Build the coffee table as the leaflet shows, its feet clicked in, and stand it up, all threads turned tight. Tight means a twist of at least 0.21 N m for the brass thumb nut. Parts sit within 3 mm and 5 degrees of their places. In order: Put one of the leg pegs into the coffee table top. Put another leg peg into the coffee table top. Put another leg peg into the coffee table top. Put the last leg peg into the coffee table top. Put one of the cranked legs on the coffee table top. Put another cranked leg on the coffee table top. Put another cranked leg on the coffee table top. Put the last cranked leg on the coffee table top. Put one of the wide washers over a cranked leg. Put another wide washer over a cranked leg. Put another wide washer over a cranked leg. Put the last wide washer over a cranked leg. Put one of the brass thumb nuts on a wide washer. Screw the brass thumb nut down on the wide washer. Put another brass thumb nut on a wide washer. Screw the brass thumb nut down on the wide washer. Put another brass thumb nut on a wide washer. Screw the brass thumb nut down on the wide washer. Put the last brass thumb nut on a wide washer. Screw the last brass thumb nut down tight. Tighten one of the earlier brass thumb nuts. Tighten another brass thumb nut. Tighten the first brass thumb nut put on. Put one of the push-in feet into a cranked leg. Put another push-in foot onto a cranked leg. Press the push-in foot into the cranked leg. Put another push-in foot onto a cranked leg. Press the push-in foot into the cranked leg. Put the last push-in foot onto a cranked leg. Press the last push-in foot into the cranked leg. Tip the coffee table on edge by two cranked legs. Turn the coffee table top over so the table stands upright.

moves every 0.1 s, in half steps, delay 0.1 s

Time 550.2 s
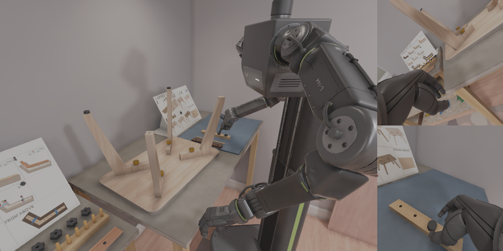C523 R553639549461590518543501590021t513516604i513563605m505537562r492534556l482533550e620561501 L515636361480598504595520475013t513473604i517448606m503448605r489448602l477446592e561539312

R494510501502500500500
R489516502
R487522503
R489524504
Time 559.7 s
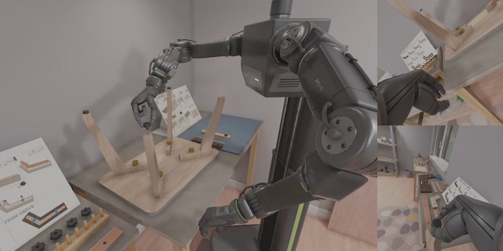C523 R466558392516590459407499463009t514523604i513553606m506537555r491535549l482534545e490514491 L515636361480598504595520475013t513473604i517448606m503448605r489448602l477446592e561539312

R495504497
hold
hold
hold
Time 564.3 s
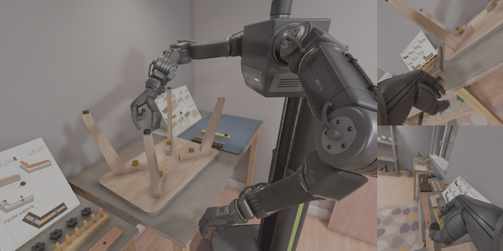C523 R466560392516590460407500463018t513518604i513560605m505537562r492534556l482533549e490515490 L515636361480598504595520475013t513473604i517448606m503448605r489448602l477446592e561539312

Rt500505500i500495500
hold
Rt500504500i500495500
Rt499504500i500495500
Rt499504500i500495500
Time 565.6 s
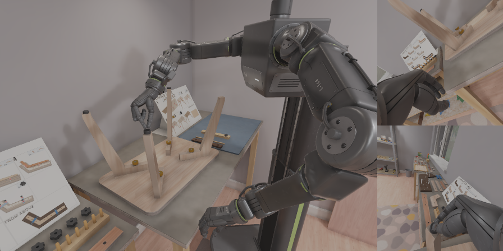C523 R466560392516590460407500463000t512533605i514543605m505537562r492534556l482533550e490515490 L515636361480598504595520475013t513473604i517448606m503448605r489448602l477446592e561539312

Rt501508497i501491497m500500499r500500499l500500499
R497508497t501504498i501494498m500500497r500500497l500500498
R497514497
R495518497m500500497l500500498
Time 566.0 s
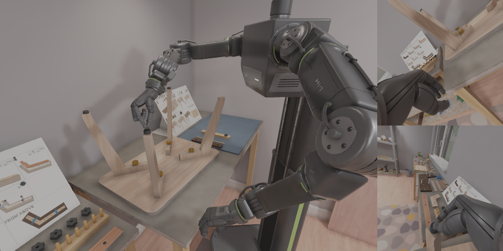C523 R466561392516590460407500463000t512533604i514542605m505537560r492534553l482533548e490516490 L515636361480598504595520475013t513473604i517448606m503448605r489448602l477446592e561539312

R495518497m500500498r500501498
R495520497t500507498i501492498
R495524495t500513495i502486494m500500498r500501498l500501499
R495528495t501517493i504481491m500500497r500500498l501501498
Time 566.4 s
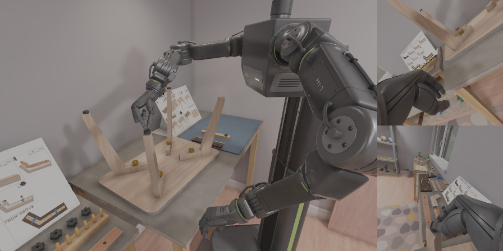C523 R466562392516590460407500463000t514534604i514542605m505537558r492534552l482533547e490516490 L515636361480598504595520475013t513473604i517448606m503448605r489448602l477446592e561539312

R495532495t500516494i502484493r500500498
R495536493t500515495i501486494m500500498r500501498l500501498
R493540492t500518493i503482491m500501498 L495506495
R493546492i503481491r500501498l500500498
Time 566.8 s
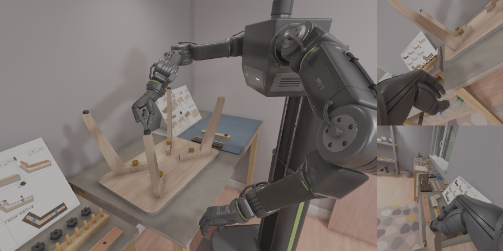C523 R466562393516590459407499463000t515536604i514543605m505537555r492535549l482535544e490517490 L515636361480598504595520475013t513473604i517448606m503448605r489448602l477446592e561539312

R491506492500500500500m500501498l500500499
R491506492502500498500
Rr499501499
hold
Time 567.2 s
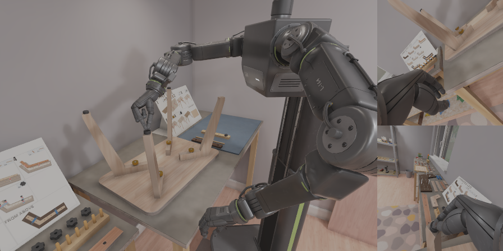C523 R466562392516590459407500462000t514535605i514542605m505538553r492536548l482535543e490517490 L514637360481598504595520475013t513473604i517448606m503448605r489448602l477446592e561539312

hold
hold
hold
R497508495i503482491e502510517
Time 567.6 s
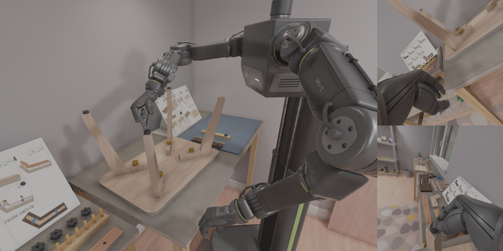C523 R466562392516590460407500463000t514536604i514542605m505538553r491536547l482535543e490517490 L515636361480598504595520475013t513473604i517448606m503448605r489448602l477446592e561539312

Rt500508496i502491496m500501498r500501498l500501498e508536522
Rt499503498i501496498m500500499r500500499l500501499e512558519
R497506497t499502498i500497498m500499501r500499501l500500501e516568520
R497492497t499497500i499501500m500499504r500498503l500500501e511544515
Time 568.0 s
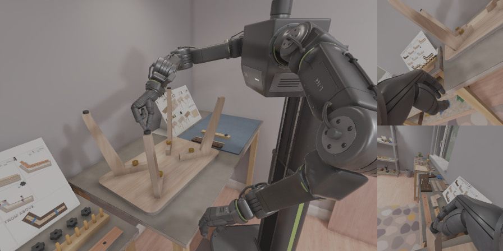C523 R466562392516590460407500462000t513535604i515544605m505539552r491537546l481536542e491522491 L515636361480598504595520475013t513473604i517448606m503448605r489448602l477446592e561539312

R500474500500502498500t499487501i499512502m500499505r501497504l501498504
R508472518499504494500t499481501i498520501m500498507r500500505l501497505
R521484543497504485500t500483500i498518500m500499507r500499504l501498505
R535512577495506476500m500499504
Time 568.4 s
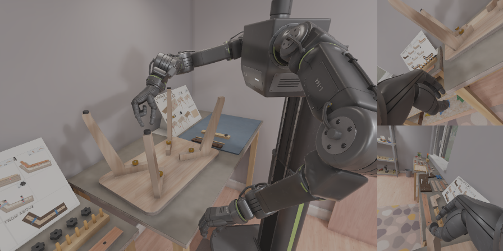C523 R467558394517590459407502464013t512521605i514558607m505536559r492534551l482533547e492527491 L515636360480598504595520475013t513473604i517448606m503448605r489448602l477446592e561538312

R545538604492506470500m500500502r500500502l500500502
R552554622493506468500t500499500i500501499m500501501r500500502e549528644
R556558629493506466500l500500501e564524651
R560556630497508469500i500499500e574512649
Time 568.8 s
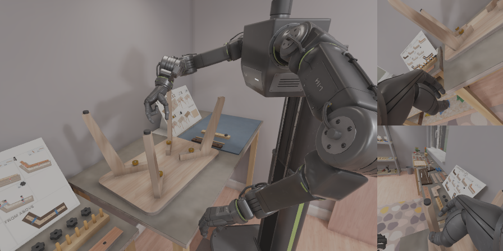C523 R476563412530584454407515467023t512515604i513564605m505536562r492534554l482533549e497531508 L515636361480598504595520475013t513473604i517448606m503448605r489448602l477446592e561539312

R560554632496508471500r500500501e586502643 L499506496
R560550632500508473500t500501500
R559548633499508475500i500499500
R559546635501508478500
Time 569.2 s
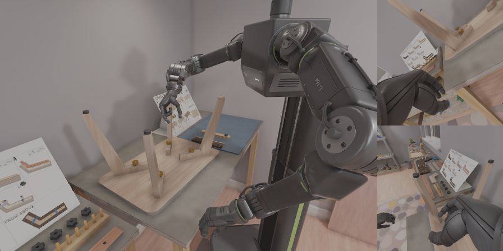C523 R486571434540577451409529471022t512515604i513563606m505537562r492534555l482533550e509534530 L515636361480598504595520475013t513473604i517448606m503448605r489448602l477446592e561539312

R558544637502508480500
R561542636503510484500
R561540636505510487500
R563540634506512491500
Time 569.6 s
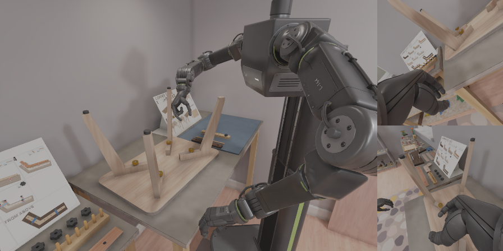C523 R498579461545573448411539478022t512516604i513563606m505537562r492534555l482533550e532527552 L515636361480598504595520475013t513473604i517448606m503448605r489448602l477446592e561539312

R563540634508512493500
R565542633507514495500
R566544631509514498500
R569548627508514500500
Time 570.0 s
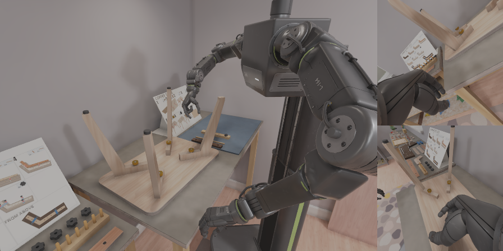C523 R508584482543573447411542485022t512516604i513563606m505537562r492534555l482533550e548518561 L515636361480598504595520475013t513473604i517448606m503448605r489448602l477446592e561539312

R572550622509516504500
R575554616511518506500
R578558611510518508500
R582564604512520511500
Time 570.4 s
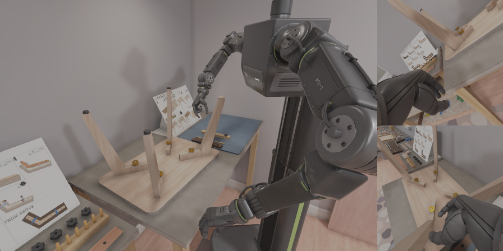C523 R521593504536577447409540496022t512516604i513563606m505537562r492534555l482533550e565504563 L515636361480598504595520475013t513473604i517448606m503448605r489448602l477446592e561539312

R584570602513522515500
R588574595513522517500
R591578589514524521500e550508494
R596584584516526522500e506516501
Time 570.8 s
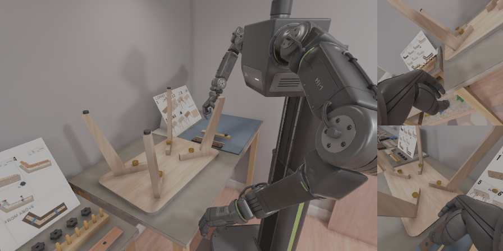C523 R535604523521583448406531511022t512516604i513563606m505537562r492534555l482533550e576498562 L515636361481598504595520475013t513473604i517448606m503448605r489448602l477446592e561539312

R600588585518528522500e453532508
R599592583519528525500e418568511
R596594576517528526500
R589596562515524526500e428646491
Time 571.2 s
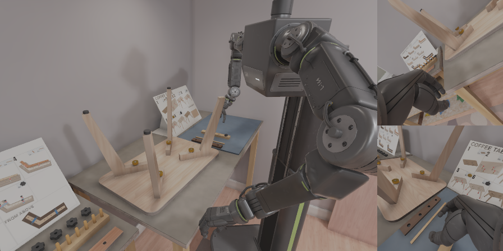C523 R551619539500589454406515529022t512516604i513563606m505537562r492534555l482533550e572503563 L515636361481598504595520475013t513473604i517448606m503448605r489448602l477446592e561539312

R578596545511522523500e460658477
R556584516507516516500e491634474
R528566492e507594477
R508542483e510556484
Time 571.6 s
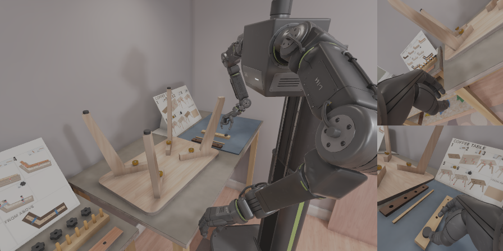C523 R562634548483590460409501541022t512516604i513563606m505537562r492534555l482533550e563526561 L515636361481598504595520475013t513473604i517448606m503448605r489448602l477446592e561539312

R499522485500502500500
hold
hold
hold
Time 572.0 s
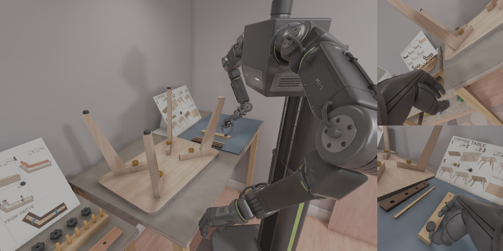C523 R563638546482590461409500542022t512516604i513563606m505537562r492534555l482533550e564532559 L515636361481598504595520475013t513473604i517448606m503448605r489448602l477446592e561539312

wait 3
R498498498
R500498498
hold
hold
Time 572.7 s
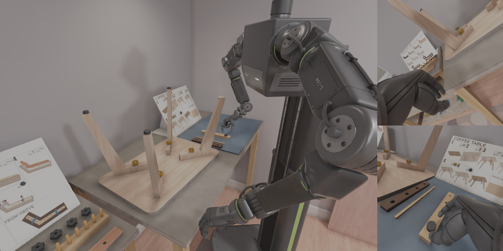C523 R563638546482590460409501542022t512516604i513563606m505537562r492534555l482533550e564532559 L515636361480598504595520475013t513473604i517448606m503448605r489448602l477446592e561539312

hold
R493510492
R490520488
R491528484
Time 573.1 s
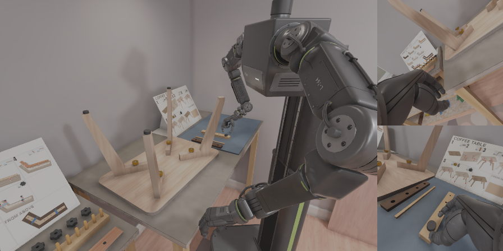C523 R563639546482590460409501542022t512516604i513563606m505537562r492534555l482533550e564532559 L515636361480598504595520475013t513473604i517448606m503448605r489448602l477446592e561539312

R491528484
R494520489
R495510493
hold
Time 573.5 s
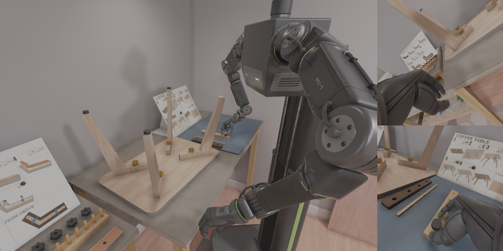C523 R562642544482590460409500542022t512516604i513563606m505537562r492534555l482533550e563536558 L515636361480598504595520475013t513473604i517448606m503448605r489448602l477446592e561539312

hold
Rt500504501i500494500
Rt500499500
hold
Ri500493500
Ri500492499
Ri500492499
Ri500491499
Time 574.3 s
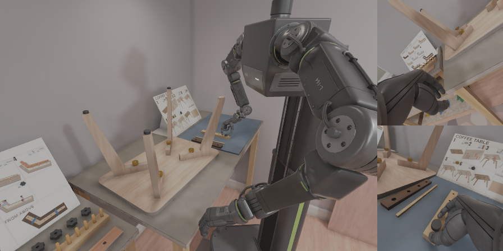C523 R562642544482590461409500542021t512515604i513560606m505537562r492534555l482533550e563536558 L515637361480598504595520475013t513473604i517448606m503448605r489448602l477446592e561539312

hold
Ri500494500
Ri500493499
Ri501492499
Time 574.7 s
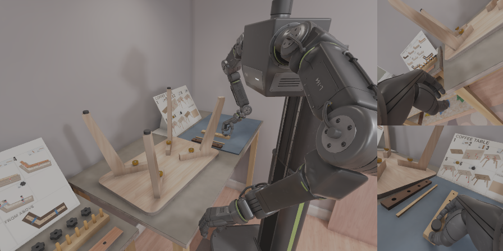C523 R562642544482590461409500542018t512515604i513554606m505537562r492534555l482533550e563536558 L515637360480598504595520475013t513473604i517448606m503448605r489448602l477446592e561539312

Ri501492499
Rt500503500i500496499
Rt501508499i501493497m500500499r500500499
Rt501512498i502489495m500500497r500500497l501500498
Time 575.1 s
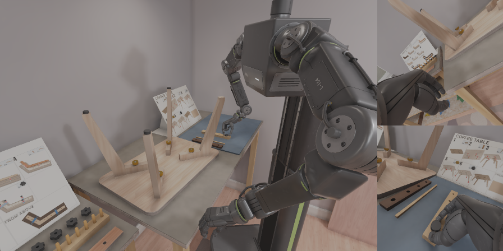C523 R562642544482590461409500542015t513516604i513550606m505537562r492534555l482533550e563536558 L515636361480598504595520475013t513473604i517448606m503448605r489448602l477446592e561539312

Rt501511498i502489496
Rt500510498i502488496m500500497
Rm500500497r500500498l501500498
Rr500500498
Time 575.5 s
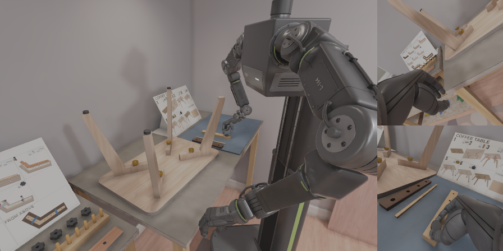C523 R562643544482590460409500542010t514519604i514548605m505537558r492534552l483533547e563536558 L515636361480598504595520475013t513473604i517448606m503448605r489448602l477446592e561539312

Rm500500497r500500498l500500498
hold
Ri502490496m500500498r500500498l500500498
R498500498m500500498r500500498
R498484498
R497464497
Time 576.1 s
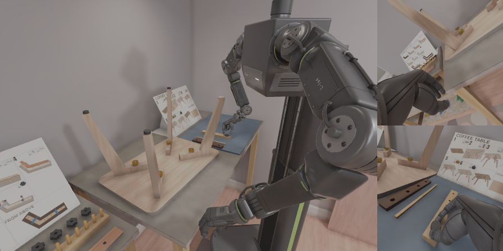C523 R562642544482590460409501542011t513519604i514547605m505537555r492534549l482533545e563536558 L515636361480598504595520475013t513473604i517448606m503448605r489448602l477446592e561539312

R491438494500498500500t501506499i500493498m500501498r500501499l500501499
R478422489500496500500t501505499i500495498m500500499
R448410475500490498500t501506499i500493498
R416404461501482496500t501508499i501492497r500501499l500501500
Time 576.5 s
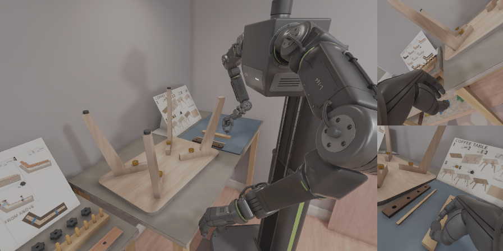C523 R560632543483590460409501540011t513519604i514548605m505538553r492534548l482534544e564522562 L515636361480598504595520475013t513473604i517448606m503448605r489448602l477446592e561539312

R394402451501478496500t501509499i501491497
R385400446501474496500t501511498i502490496l500501499
R383398446499474496500r499501499
R383396444498472498500t501513497i502488496
